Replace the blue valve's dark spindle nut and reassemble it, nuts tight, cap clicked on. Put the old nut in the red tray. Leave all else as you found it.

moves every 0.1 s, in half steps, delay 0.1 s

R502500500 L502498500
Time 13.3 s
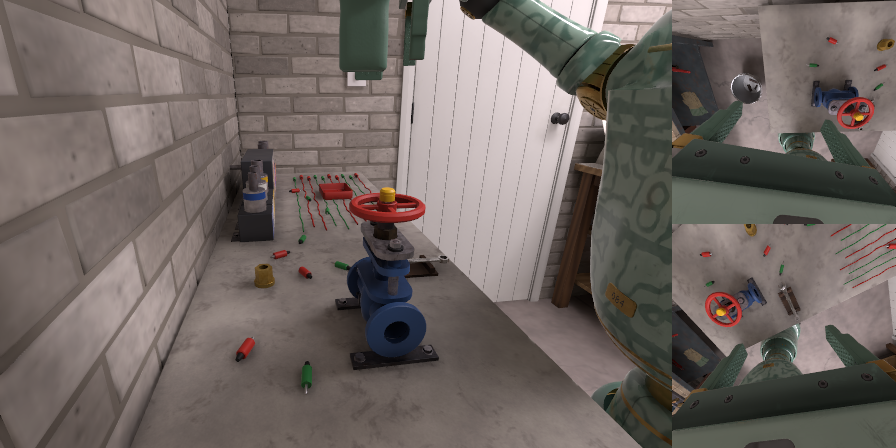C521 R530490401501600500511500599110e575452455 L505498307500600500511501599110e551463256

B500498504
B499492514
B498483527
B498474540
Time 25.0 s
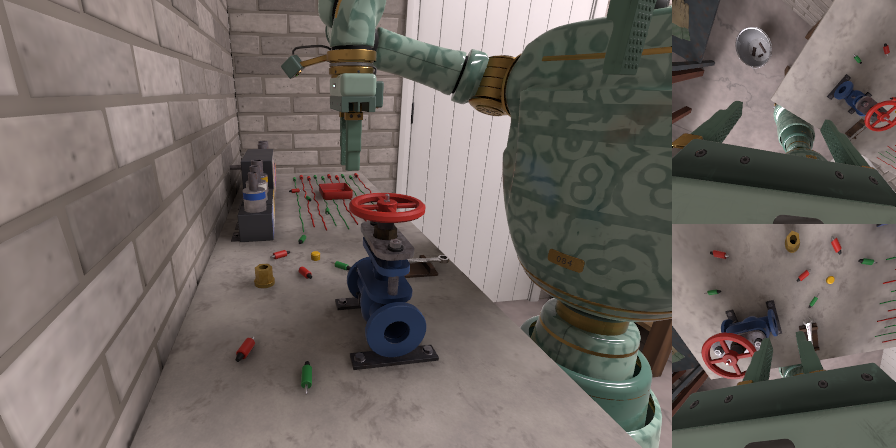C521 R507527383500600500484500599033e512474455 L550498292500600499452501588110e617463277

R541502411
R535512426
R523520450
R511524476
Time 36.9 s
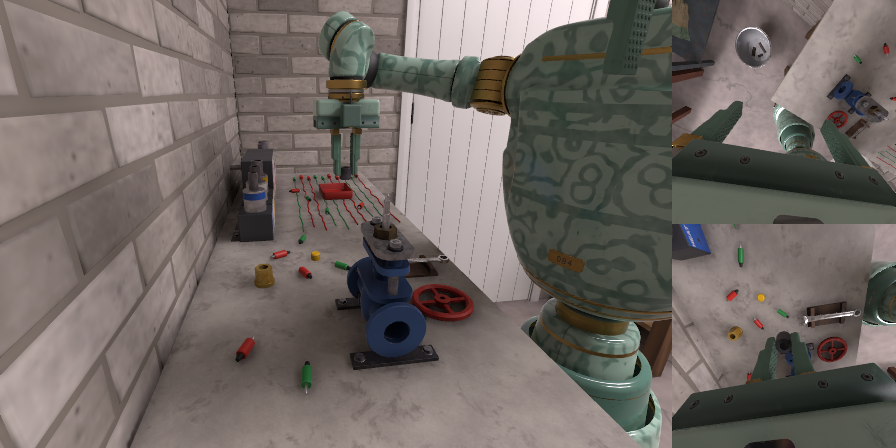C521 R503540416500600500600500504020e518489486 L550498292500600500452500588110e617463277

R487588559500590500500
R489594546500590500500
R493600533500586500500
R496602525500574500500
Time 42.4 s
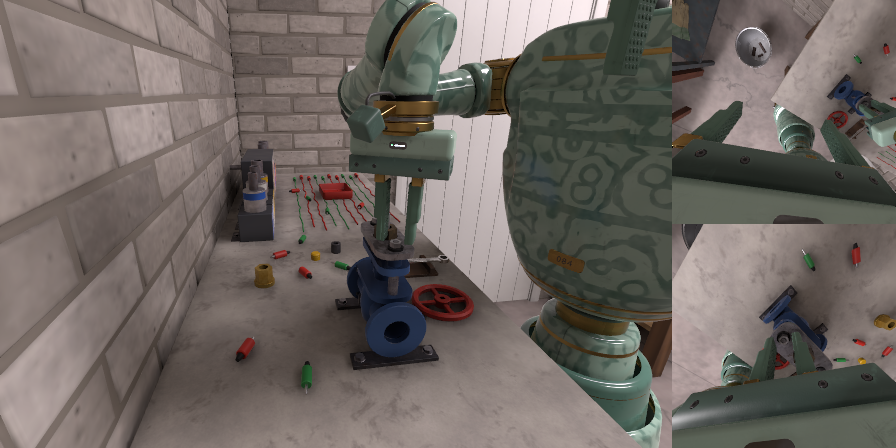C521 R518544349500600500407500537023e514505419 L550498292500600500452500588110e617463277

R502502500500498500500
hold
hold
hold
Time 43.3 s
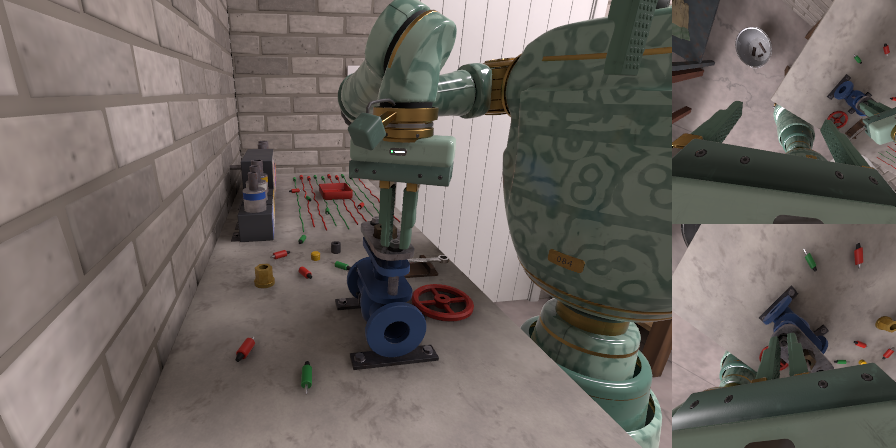C521 R518545349500600500407500537012e514506419 L550498292500600500452500588110e617463277

R500498500500430500500
R500498500500396500500
R500498500500384500500
R500498500500384502500e499478504
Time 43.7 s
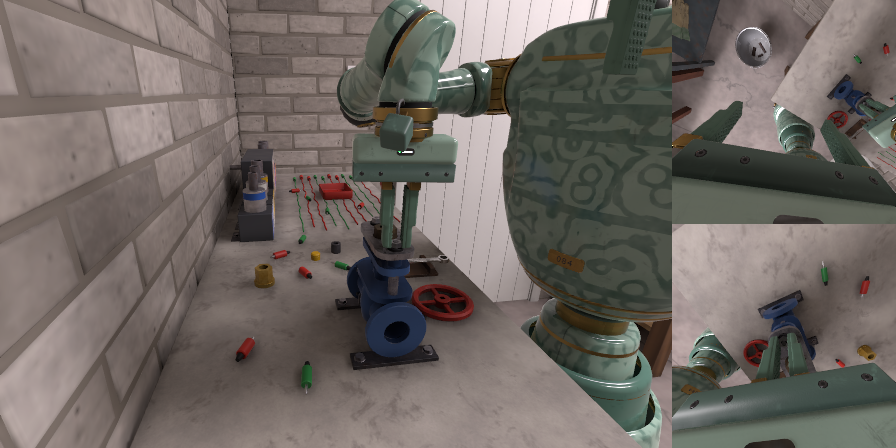C521 R519545349500600500402500482012e513501420 L550497292500600500452501588110e617463277

R500498502500386502500
R500498502500386502500
R500498502502386502500
R500498502502384502500
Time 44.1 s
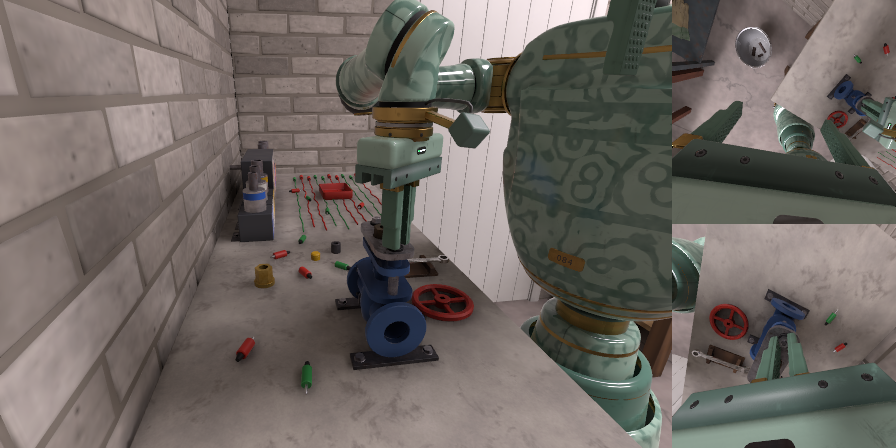C521 R519545349500600500441500419012e513497421 L550498292500600500452500588110e617462277

R500498502500384502500
R500498502500386502500
R500498502502386502500
R500498502502386502500
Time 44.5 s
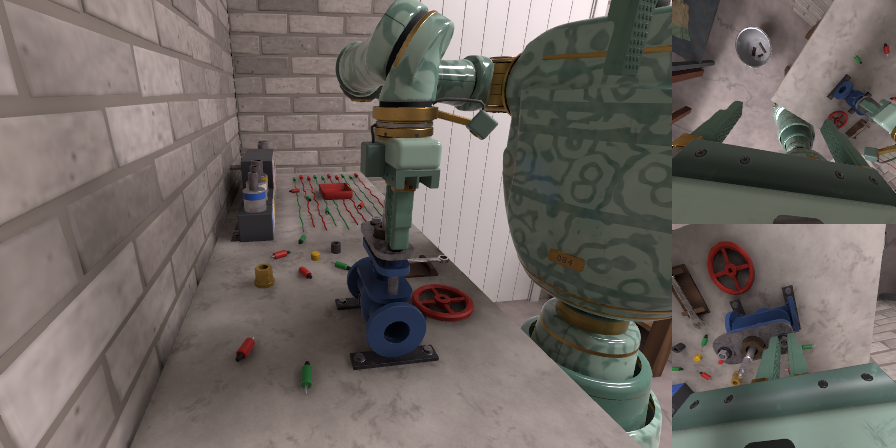C521 R519545349500600500524500403012e513492422 L550498292500600500452500588110e617462277

R500498502500386502500
R500498502500384500500e502484498
R500498502502384502500
R500498500502386502500
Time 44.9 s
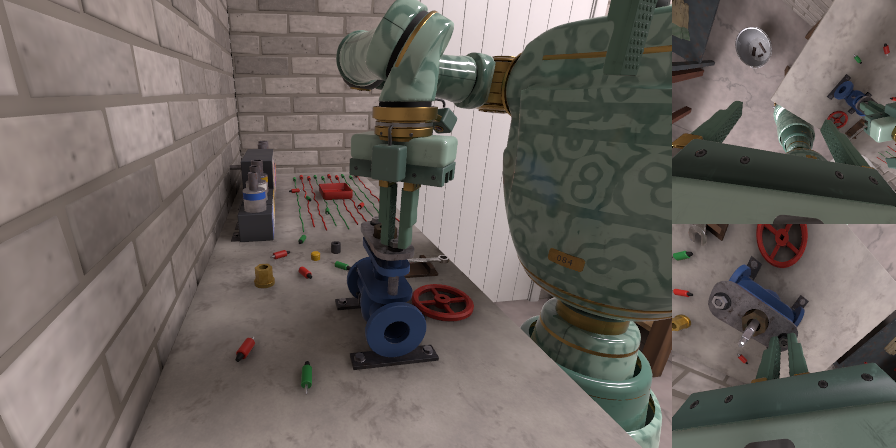C521 R519545349500600500594499466012e513486422 L550498292500600500452500588110e617463277

R500498500502386502500
R500498500500386500500
R500498500500386500500
R500498500500384500500
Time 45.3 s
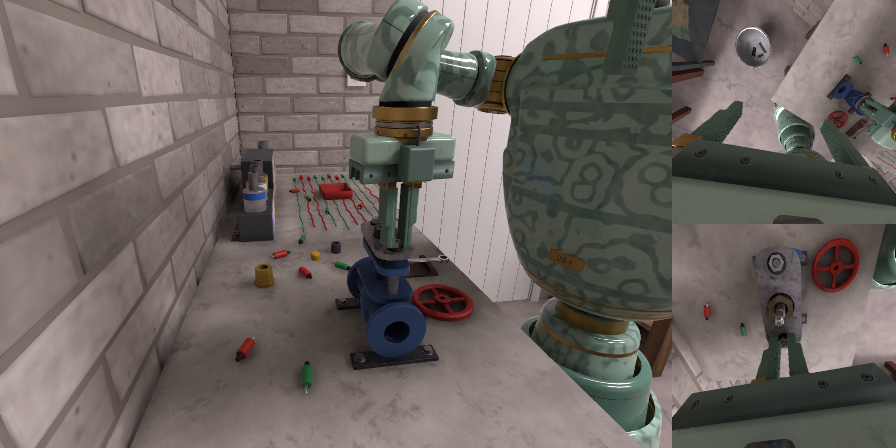C521 R519545349500600500592500539012e514483421 L550498292500600500452501588110e617462277

R500498500500384502500
R500498500500386502500
R500498500500386502500
R500498500502386502500
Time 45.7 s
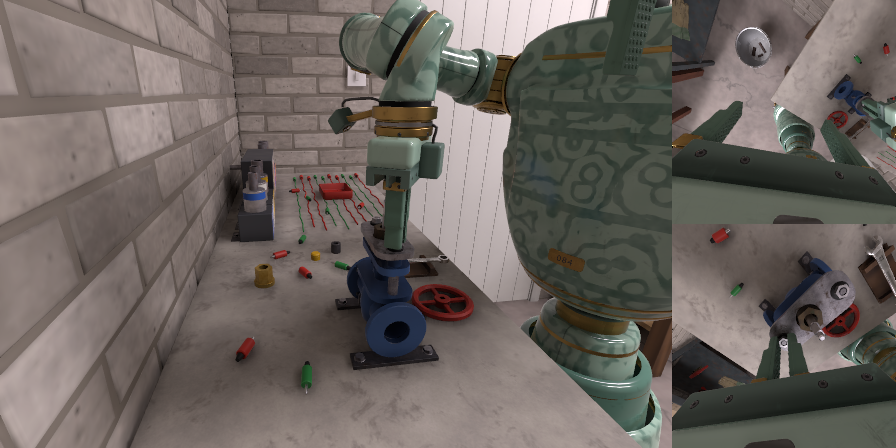C521 R519545349500600500530500595012e515480421 L550498292500600500452501588110e617462277

R500498500502386502500
R500498500500384500500
R500498500500384500500
R500498500500412502500
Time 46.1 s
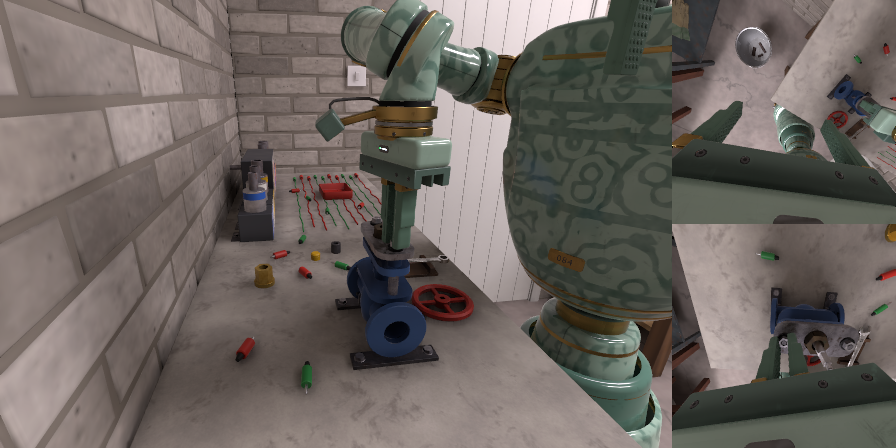C521 R519545349500600500446500584012e515477421 L550498292500600500452500588110e617462277

R500498500500458502500
hold
hold
hold
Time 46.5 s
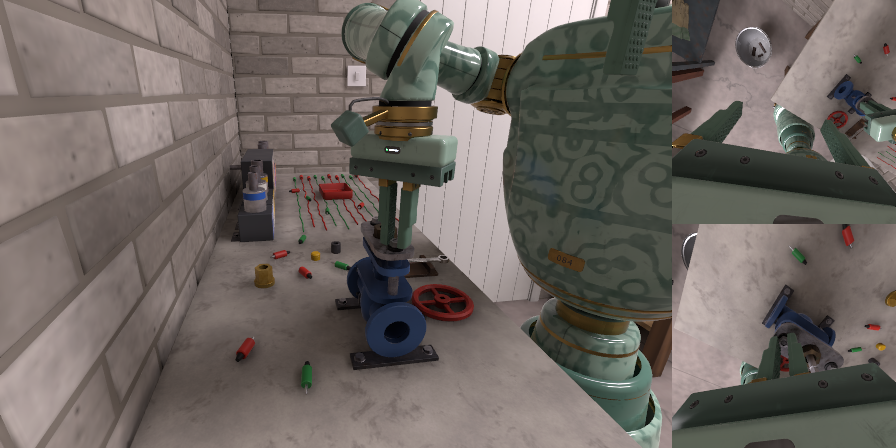C521 R519545349500600500418500557012e516476421 L550498292500600500452500588110e617462277

hold
R500498500500500500511
hold
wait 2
R502498502500526502500e498508498
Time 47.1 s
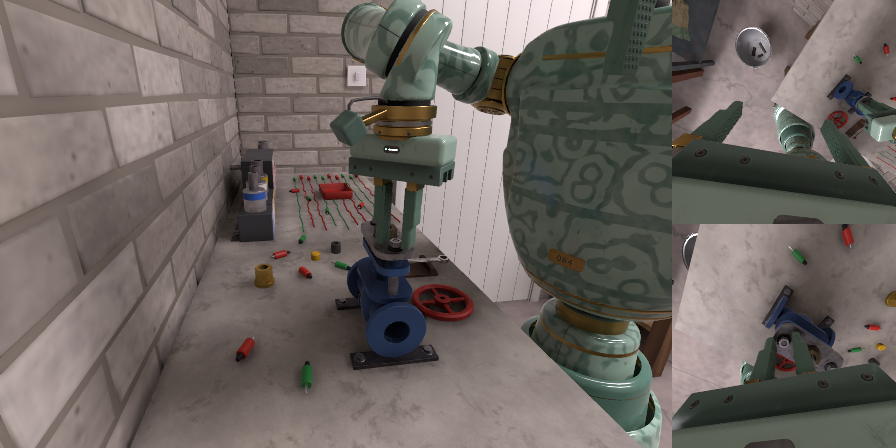C521 R519545349500600499418501557023e516476421 L550498292500600500452500588110e617462277

R502500502500574500500
R500502502500606500500
R500500502500618500500
R502498502500620500500
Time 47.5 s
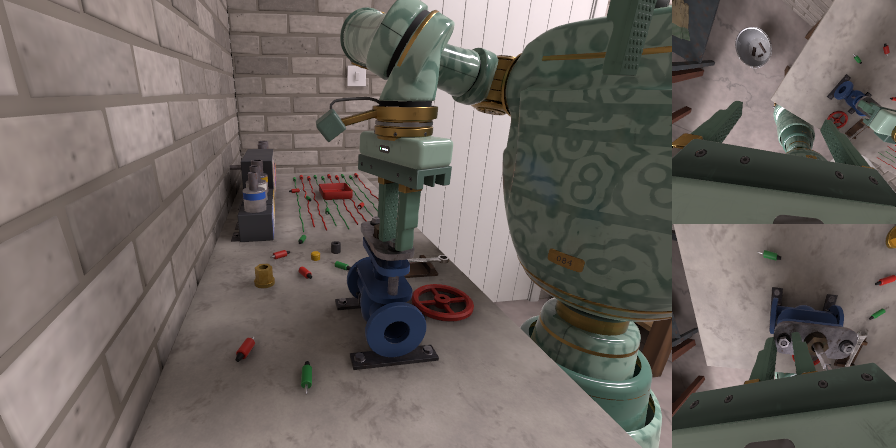C521 R519545349500600500462500593023e515478421 L550498292500600500452501588110e617463277

R502498502498620500500
R500498500498618500500
R500500500498618500500
R500500500500620500500
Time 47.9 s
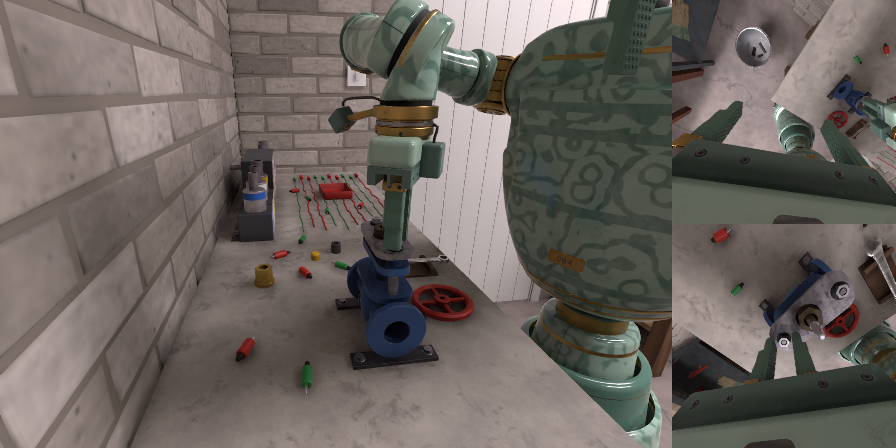C521 R519545349500600500549500587023e515480421 L550498292500600500452501588110e617463277

R502500502500620500500e496520501
R500498502498618500500
R500498502498618500500
R502500500498618500500
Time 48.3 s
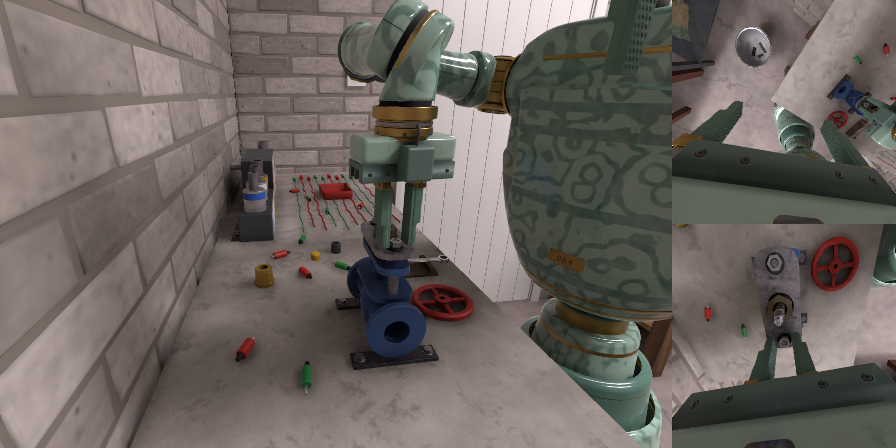C521 R518545349500600500599500516023e514484421 L550498292500600500452500588110e617462277

R502500500500620500500
R500498500500620500500
R502500500500618500500
R502500502498618500500e496528501
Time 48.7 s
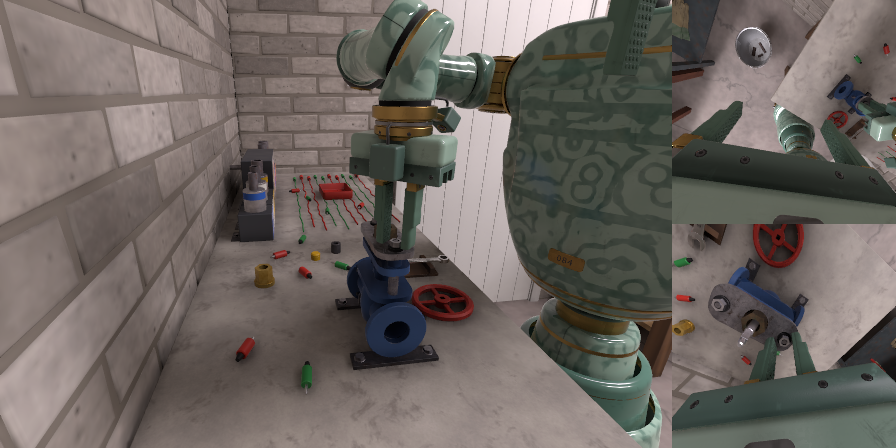C521 R519545349500600500566500425023e513488421 L550498292500600500452500588110e617463277

R500498502498618500500
R500500500500620500500
R502500500500620500500
R502500500500618500500
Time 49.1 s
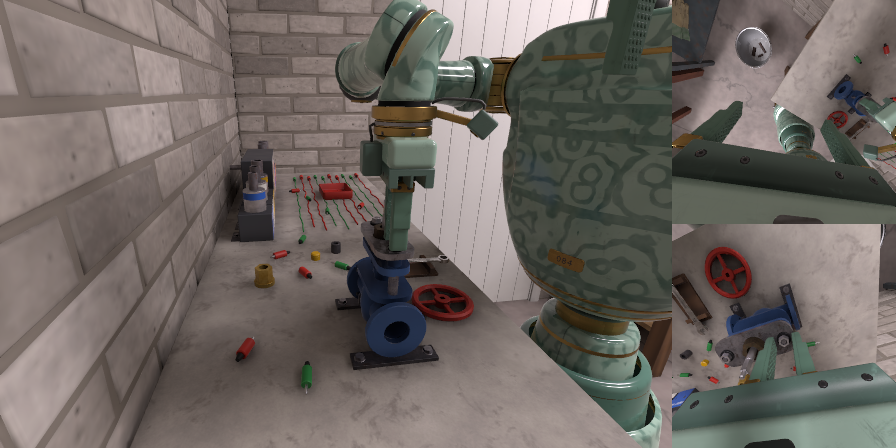C521 R518545349500600500493500400023e513493421 L550498292500600500452501588110e617463277

R500500502500618500500
R500498502498618500500
R502498500498618500500e502532498
R502500500500618500500
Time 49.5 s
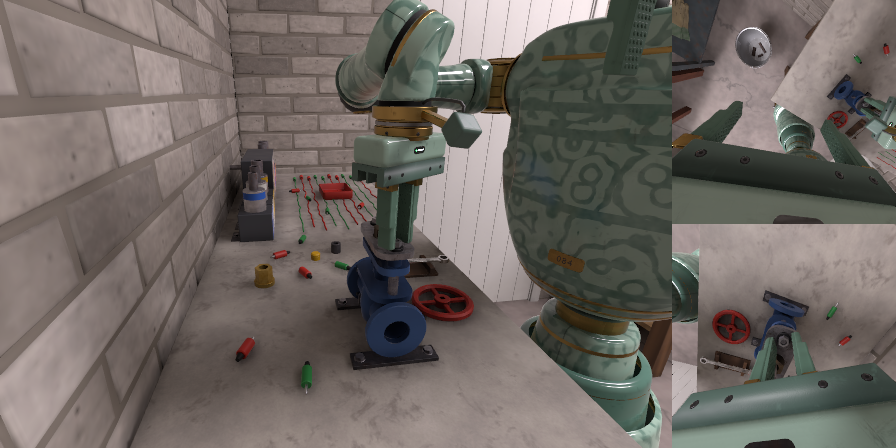C521 R518545349500600499418500443023e513497421 L550498292500600500452500588110e617463277

R502500500500618500500
R500498500500620500500
R500500502498620500500
R500500502498592500500e507534495
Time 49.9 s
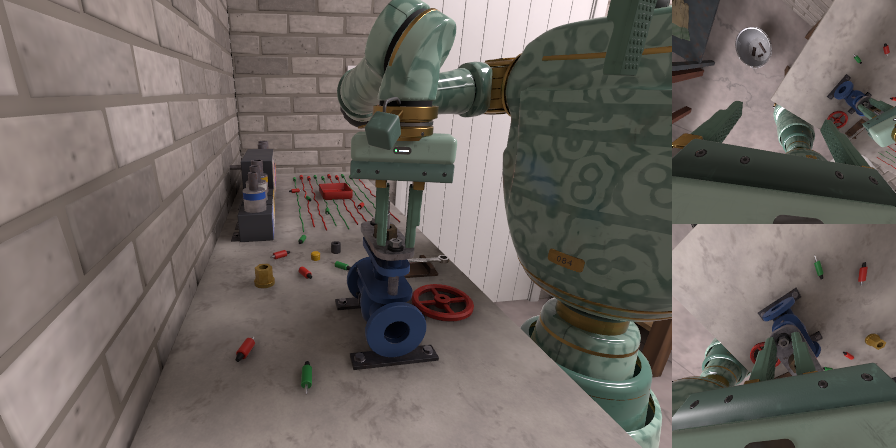C521 R518545349500600500404500529023e513504420 L550498292500600500452500588110e617463277

R502500500500544500500
R502500500
hold
hold
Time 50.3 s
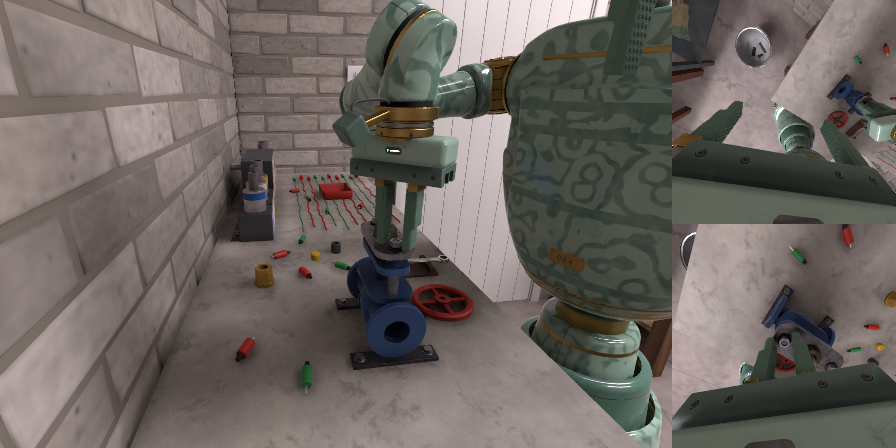C521 R518545349500600500418500557023e515508419 L550498292500600500452500588110e617462277

hold
R500498500500500500477
hold
hold
hold
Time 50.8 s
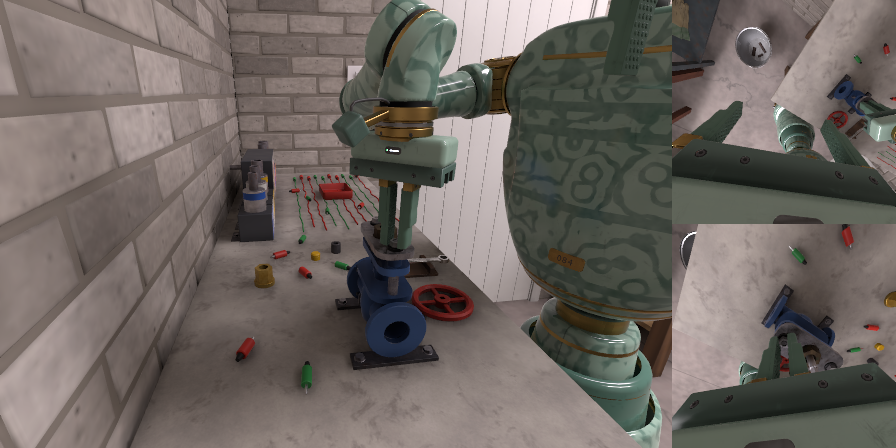C521 R518545349500600500418500557012e515508419 L550498292500600500452500588110e617462277

R500498502500472500500
R500498502500424500500
R500498502500392500500
R500498502500382500500
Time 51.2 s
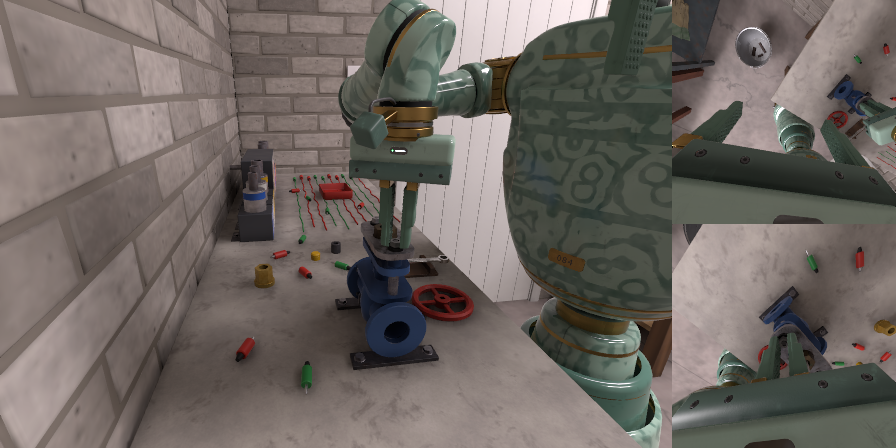C521 R518545349500600500403500523012e514506419 L550498292500600500452500588110e617462277

R500498502502382502500
R500498502502382502500
R500498502502380502500
R500498502500380502500e498478500
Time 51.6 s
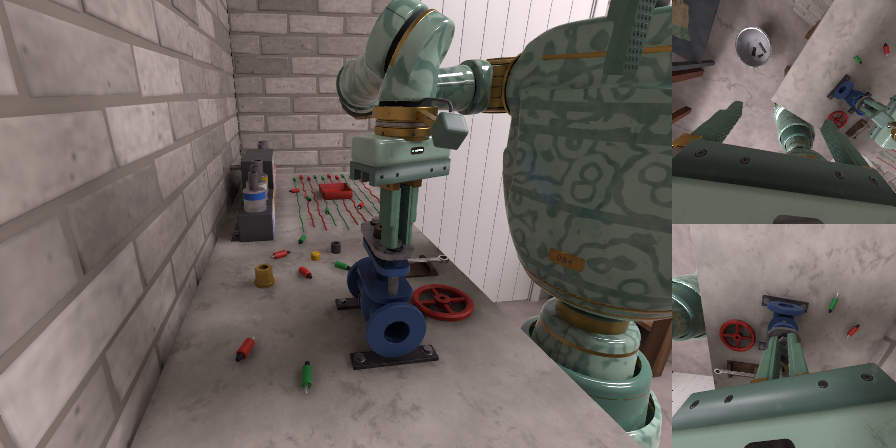C521 R519545349501600500421500439012e513500421 L550498292500600500452501588110e617462277

R500498502500380502500
R500498502500380502500
R500498502500382502500
R500498502500382502500
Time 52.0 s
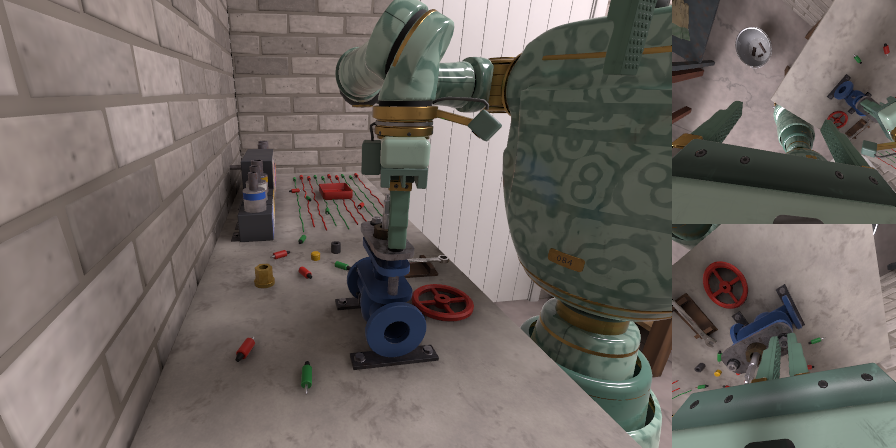C521 R519545349501600500499500400012e513495421 L550498292500600500452501588110e617463277

R500498502500382502500
R500498502502380502500
R500498502502380502500
R500498500500382502500
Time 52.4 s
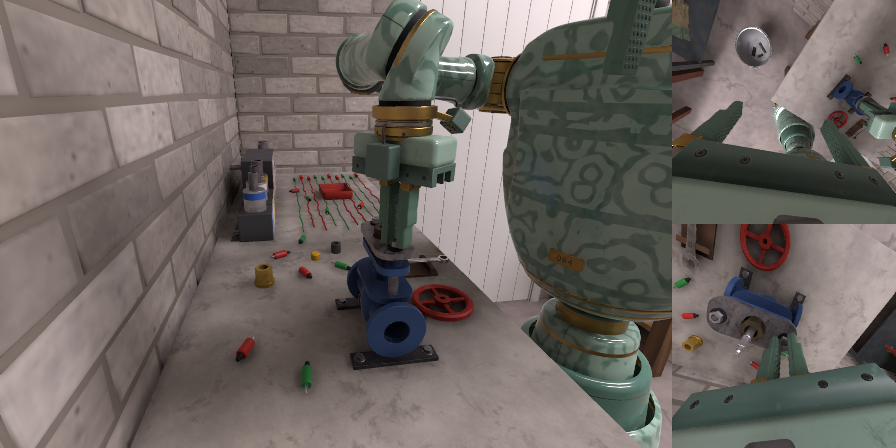C521 R519545349501600500577499437012e513489422 L550498292500600500452501588110e617463277

R500498500500382502500
R500498500500382502500
R500498500500380502500
R500498500500380502500e502490500
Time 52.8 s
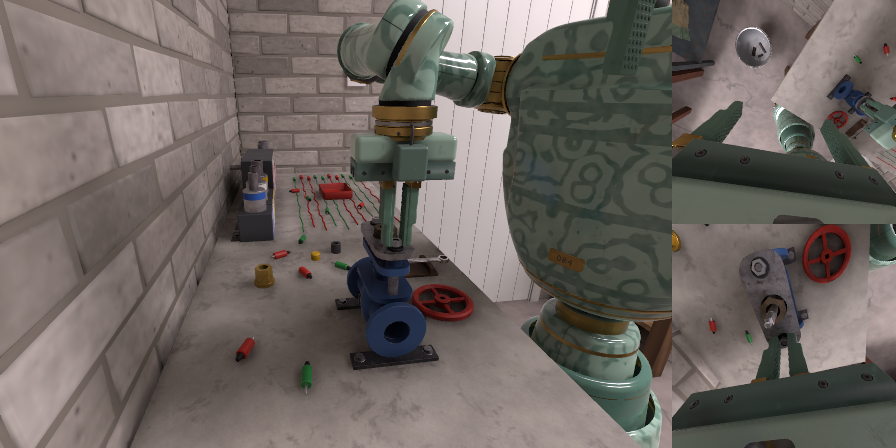C521 R519545349500600500598500520012e514484421 L550498292500600500452501588110e617463277

R500498500500382502500
R500498500500382500500
R500498500502380502500
R500498500502380502500
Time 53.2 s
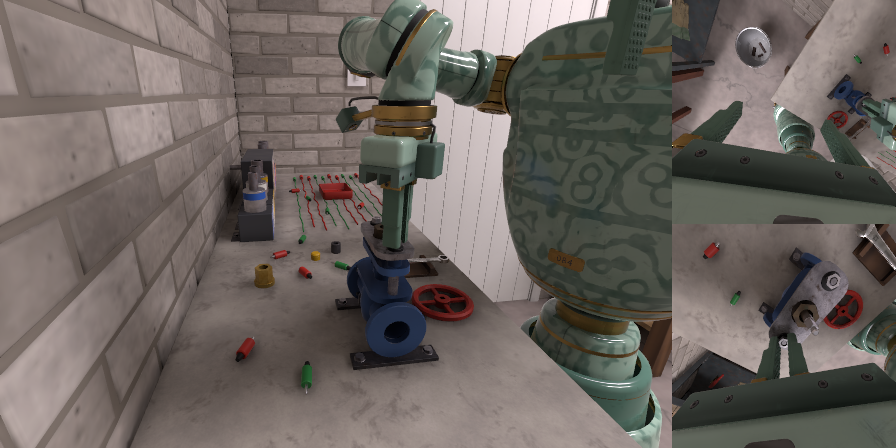C521 R519545349500600500534500594012e514481421 L550498292500600500452501588110e617463277

R502498500500382500500
R502498500500382500500
R502498500502382500500
R502498502502382500500
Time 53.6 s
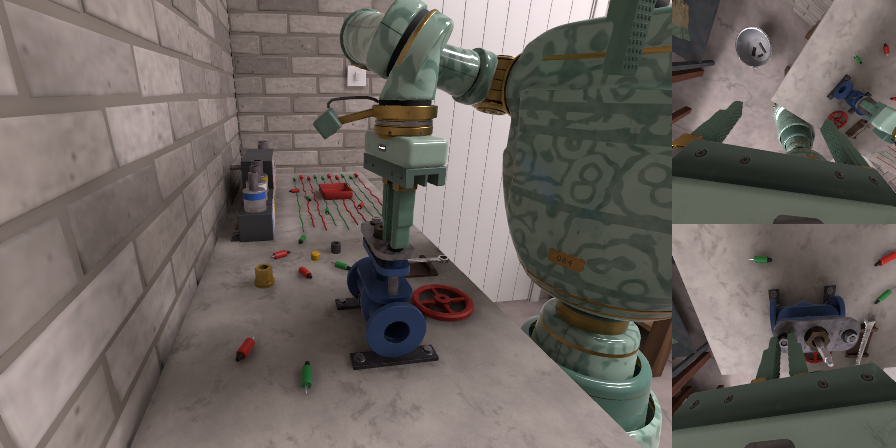C521 R519545349500600500458500591012e515478421 L550498292500600500452501588110e617463277

R502498502500408502500
R500498502500454502500
hold
hold
